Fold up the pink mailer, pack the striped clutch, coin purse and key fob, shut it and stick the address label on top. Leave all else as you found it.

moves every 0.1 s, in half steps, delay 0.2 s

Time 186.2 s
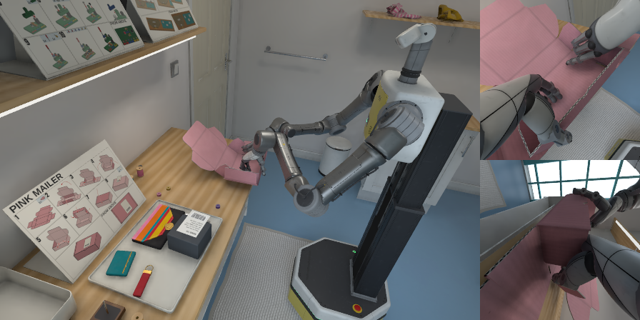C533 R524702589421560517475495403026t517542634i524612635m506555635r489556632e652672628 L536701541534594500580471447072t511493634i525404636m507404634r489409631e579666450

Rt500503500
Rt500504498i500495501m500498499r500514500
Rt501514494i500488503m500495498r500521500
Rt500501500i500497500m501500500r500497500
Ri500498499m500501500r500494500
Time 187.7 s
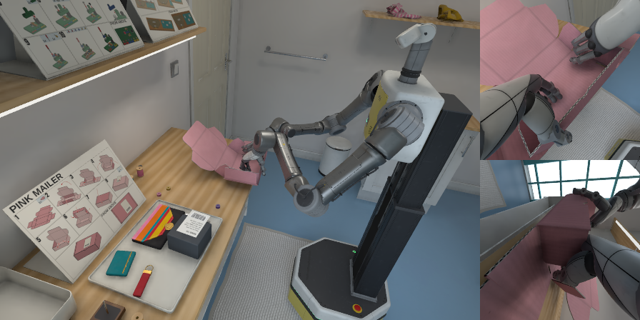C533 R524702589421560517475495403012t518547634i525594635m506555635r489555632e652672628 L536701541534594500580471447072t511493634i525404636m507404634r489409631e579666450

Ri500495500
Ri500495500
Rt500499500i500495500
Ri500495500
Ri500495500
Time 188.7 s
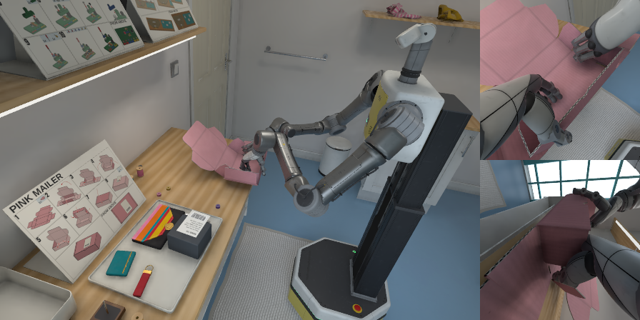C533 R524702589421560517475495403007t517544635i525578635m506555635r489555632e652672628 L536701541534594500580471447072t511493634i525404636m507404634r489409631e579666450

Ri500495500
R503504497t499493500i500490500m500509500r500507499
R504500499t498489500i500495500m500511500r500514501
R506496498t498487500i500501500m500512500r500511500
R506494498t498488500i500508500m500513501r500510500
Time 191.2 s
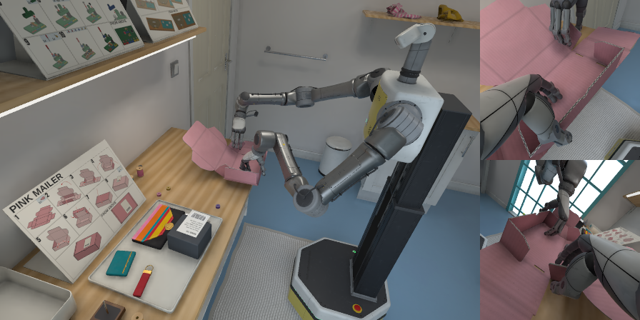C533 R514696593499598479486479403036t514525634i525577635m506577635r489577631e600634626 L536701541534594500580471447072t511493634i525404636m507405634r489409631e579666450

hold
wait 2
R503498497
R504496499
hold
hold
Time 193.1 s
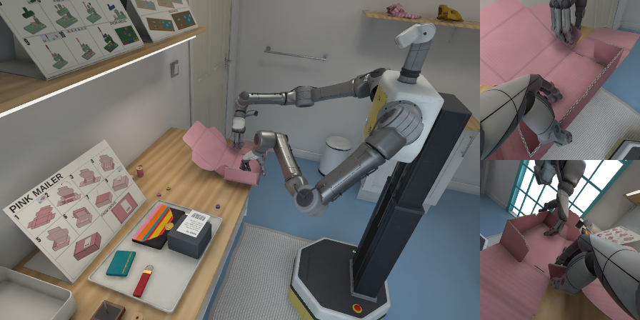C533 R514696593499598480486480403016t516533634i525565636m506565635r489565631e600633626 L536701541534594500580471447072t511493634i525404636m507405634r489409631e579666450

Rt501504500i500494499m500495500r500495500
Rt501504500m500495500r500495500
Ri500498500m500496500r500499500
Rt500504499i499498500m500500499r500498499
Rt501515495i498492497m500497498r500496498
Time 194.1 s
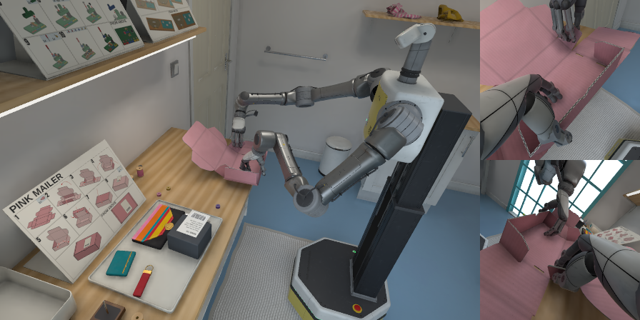C533 R514696593499598480486480403000t517541633i526554635m507556635r488558632e600633626 L536701541534594500580471447072t511493634i525404636m507405634r489409631e579666450

Rt503527488i493487494
Rt503527488
R504498499504502505500t503527488
R510500494510504512500t503527488i492487493
R516500491515506521500t503527488i492486493
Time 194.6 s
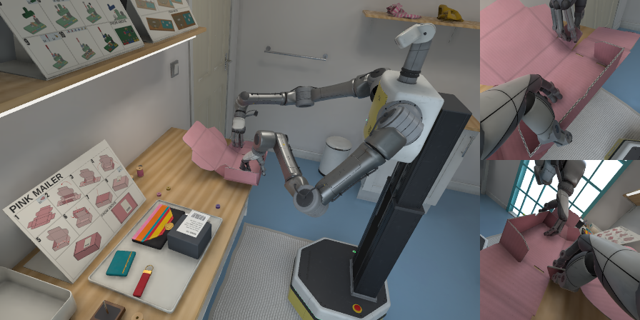C533 R514696593499598480486480403000t517540634i529552635m506556634r488557631e600633626 L536701541534594500580471447072t511493634i525404636m507405634r489409631e579666450

R519500492514506525500t503528488m500493497
R519502492512506526500t503527488
R516502491512508526500t503527488
R516504491512508526500t503527488
R516506491512508526500t503527488
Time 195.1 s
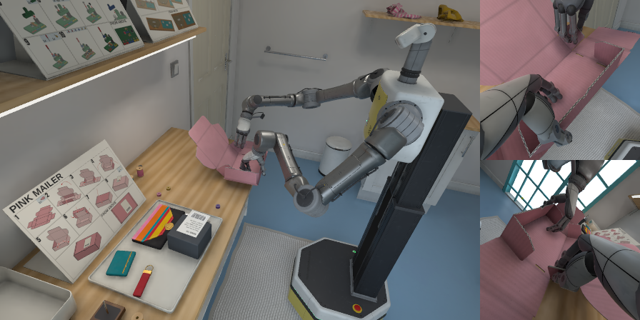C533 R517696592480598492484489402000t517541634i524553635m507556635r488558631e613640636 L536701541534594500580471447072t511493634i525404636m507405634r489409631e579666450

R515506493512510526500t503527488
R513508491512510526500t503527488e543526513
R513508491511508528500t503527488e545532506
R515510493509508529500t502527488e547540496
R513510494508508528500t502527488e547544491
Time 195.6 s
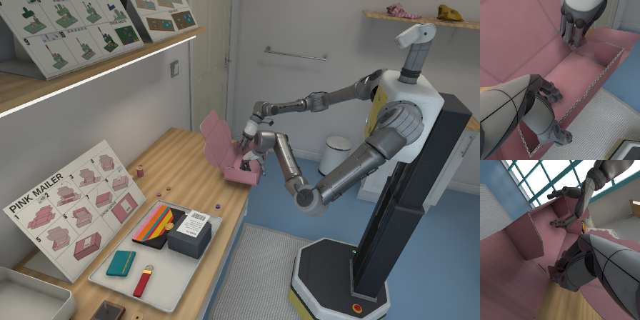C533 R520697590457590506478496403000t517541634i524553635m507556635r488558631e626646642 L536701541534594500580471447072t511493634i525404636m507405634r489409631e579666450

R513510494506504529500t502527488
R513512497508502530500t502527488
R513514497508500530500t502526488
R513516497508500530500t502526488
R513520497505502530500t502526489
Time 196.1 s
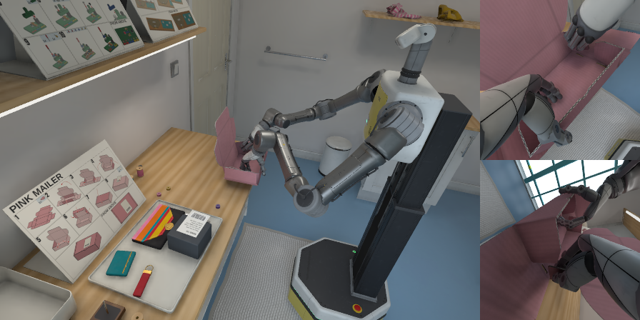C533 R522699589436576514475496403000t517541634i524553635m507556635r488558631e639657640 L536701541534594500580471447072t511493634i525404636m507405634r489409631e579666450

R511520498505502525500t502526489
Rt502526489r501495498
R501506502501500504500t502526488r501496498
R500506500t502526488
Rt501526489i497485493
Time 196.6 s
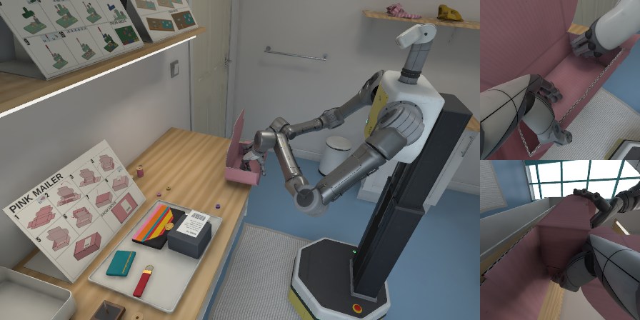C533 R525701588421559517476496403000t517541634i524553635m507556635r489557631e650667635 L536701541534594500580471447072t511493634i525404636m507404634r489409631e579666450

Rt501526489
Rt501526489r500497499 L507508496
Rt501526489 L507492496t500501500i500498500m499498502r500497501
Rt501526488 L509470495t499505500i500495500m499496502r500492501
Rt501526488 L511438488t499508500i500494500m500494500r500489500
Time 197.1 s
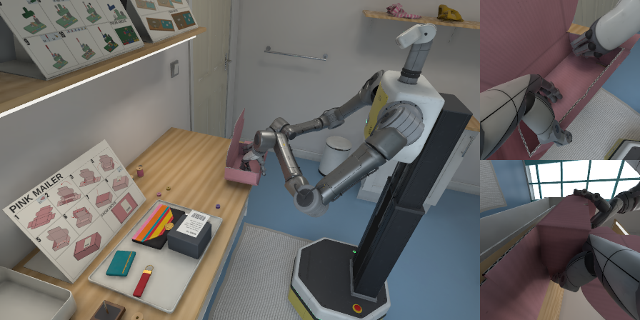C533 R525701588421559517476496403000t517541633i525553635m507556635r489557631e650667635 L536701541534594500580471447072t511493634i525404636m507404634r489409631e579666450

Rt501526488 L511414480m500495500r500491499
Rt501526489 L502406472
Rt501526489 L490414469
Rt501526489 L489446481
Rt501526489 L496480493
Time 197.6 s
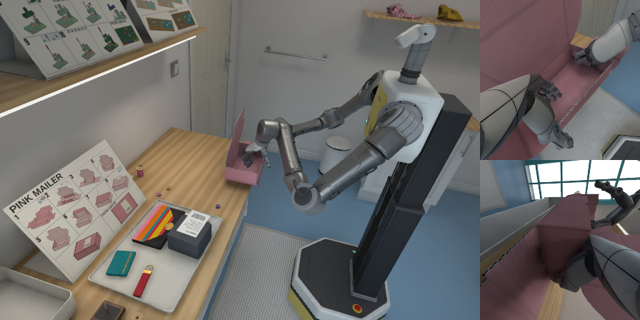C533 R525701588421559517476496403000t517541633i525553635m507556635r489558631e650667635 L538684536535593499580469448086t510500634i525398636m507398636r488397631e575662448

Rt501526489
Rt501527489
Rt501527488
Rt501527488
Rt501526488 L502498499
Rt501526488
Rt501526488
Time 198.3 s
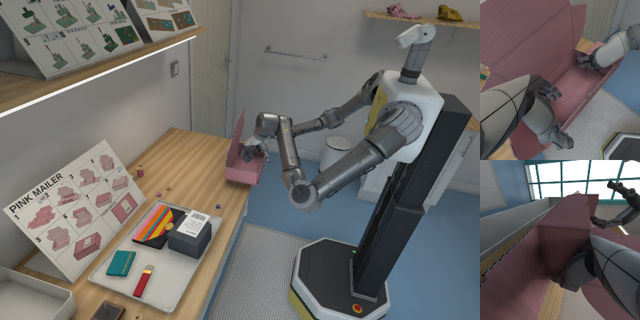C533 R525701588421559517476496403000t517541634i525553635m507556635r489558631e650667635 L537677534536593499579469448087t510501634i525398636m507397636r488397631e572659447

Rt501526489
Rt501526489
Rt501526489
R501504502t501526489
Rt501526488
R504502499500502500500t501527488
R511502498500506500500t501527488
R519502497500508500500t501526488
R521502497500508500500t501526488m499493496 L504498499
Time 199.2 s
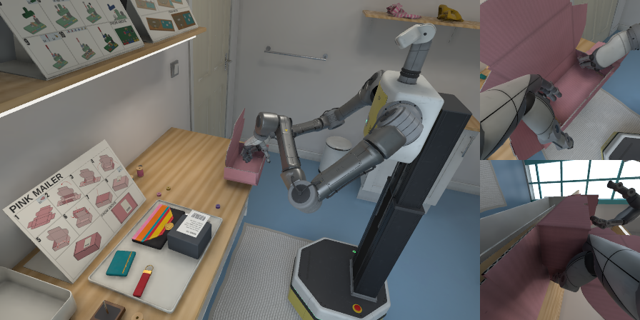C533 R525701588421559518475496403000t517541633i526553635m507556635r489557631e651667635 L536677534536593499579469448087t510501634i525398636m507397636r488397631e572659447

R516504497t501526488
Rt501526489i495484492
R503504500500502500500t501526489
Rt501526489
Rt501526488r499498500
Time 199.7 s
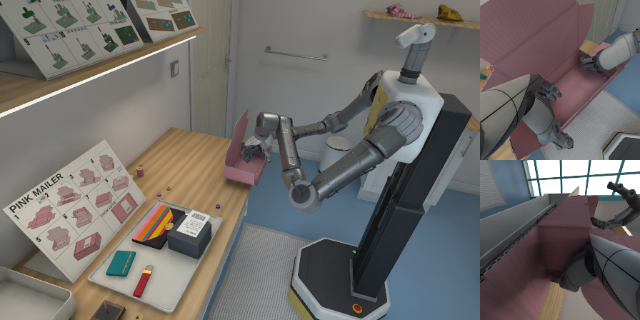C533 R528702588422559521471495404000t517541633i526553635m506555634r489557631e655671631 L537677534536593499579469448087t510501634i525398636m507397636r488397631e572659447

R502504499t501527488
Rt501527488
Rt501526488r500497499 L504496507504504507500t500497500i500503500m500503500r500504500
Rt501526489 L507494523508510519500t501494500i500506500m500507500r500508500
Rt501527489 L510492533511512528500t501491500i500509500m500509500r500511500
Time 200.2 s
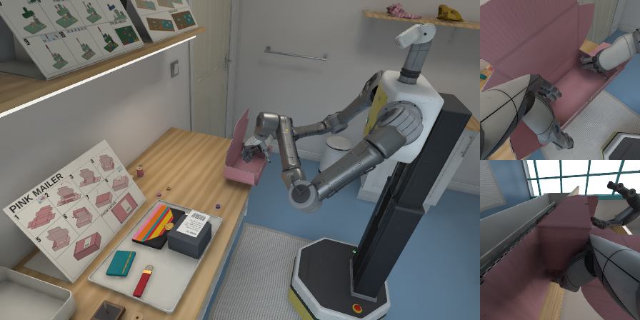C533 R528702588422559521470495405000t517541633i526553635m506555634r488557631e655671631 L537677534536593499579469447087t510501634i525398636m507397636r488397631e572659447

Rt501527489 L510490536513512531500t502490500i500510500m500510500r500511500
Rt501527488 L510490536515514529500t502489500i500511500m500510500r500511500
Rt501527488 L510492536515514529500t502490500i500511500m500511500r500510500
Rt501527488 L510492536513514531500t502490500i500505500m500505500r500505500
Rt501527488i495484492 L510494536513514531500t500497500i500504500m500505500r500504500
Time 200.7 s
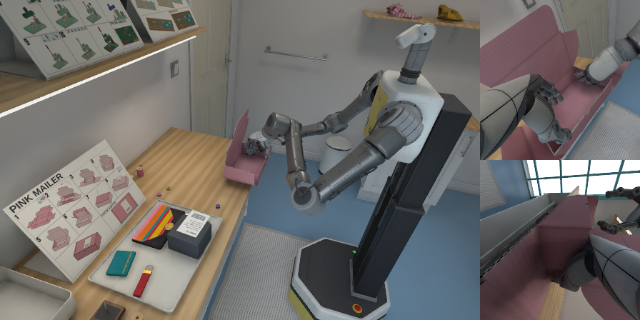C533 R528702588422559521470495405000t517541634i526553635m506555634r488556631e655671631 L538675544511599507577496436058t513487634i525413636m506412636r489414631e575662447

Rt501527488m500494497 L510494536515514529500t500498500i500503500m500504500
Rt501526488 L510494536515514529500i500502500m500502500
Rt501526488i498483491 L510494536516514531500t500491499i500506499m500503499
Rt500526489 L510494536516514531500t500498500i500501500m500501500
Rt500526489 L509494535515514529500t500497500i500503500m500502500
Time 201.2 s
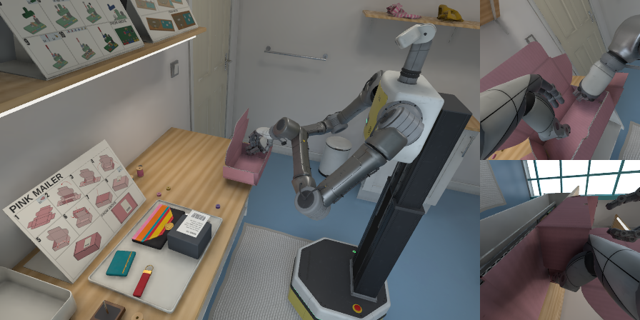C533 R528702588422560521471495405000t517541633i522554635m507555634r488556631e655671631 L539673555484597520564526428045t514480634i525419636m506419636r489419631e580667448

Rt500526489 L509496535515514529500t500503500i500498500m500499500
Rt500526489 L495492544511512525500t500502500
Rt500526489 L472484556507506515500m500499500e479492540
R501504502t500526489 L452480555505502506500
Rt500526489 L443484535
